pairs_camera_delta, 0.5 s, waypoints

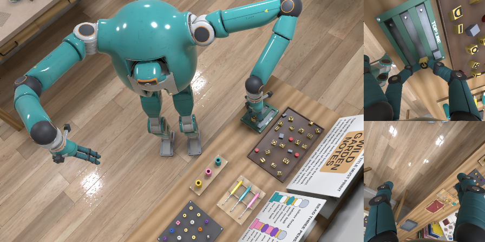R -373 138 1133, 12 45 89, 99 -5 -11, 126, tips 0 -75 146, 12 74 147, -12 74 147. L 330 -22 1428, 21 50 84, 37 75 -54, 56, tips 0 14 145, 12 -104 128, -12 -14 148. Base. Camera 1361, -12 -44 -89

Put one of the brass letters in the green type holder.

R: position x=+0 y=+0 z=+0 | L: position x=+0 y=+7 z=+12 rotation rx=+0.1 ry=-0.2 rz=+0.0 grip=-15 thumb thumb_x=+0 thumb_y=-7 thumb_z=-2 index index_x=+0 index_y=+0 index_z=+1 middle middle_x=+0 middle_y=+9 middle_z=-3 | base forward=+0 left=+0 turn_left=+0.0
